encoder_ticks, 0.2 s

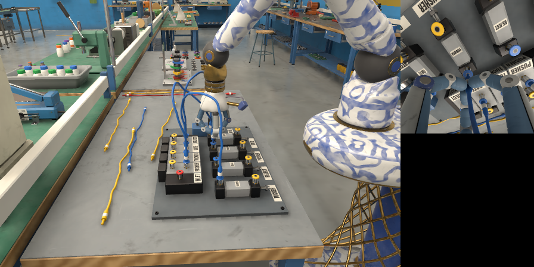R joints -17 38 -32 111 32 39 -64, 490 -61 894, 1 0 -100, 87 50 1, 7, tips 0 -9 130, 11 5 133, -13 4 132. Torso joints 571. Base. Camera 566 752 1309, -4 -89 -45, -100 4 -1
1856,2480,1688,3316,2407,2490,1315,7,0,-9,130,11,5,133,-13,4,132,571,0,0,2048

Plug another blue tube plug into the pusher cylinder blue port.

1853,2487,1685,3309,2400,2500,1322,0,0,-9,129,2,2,127,-5,3,127,571,0,0,2048
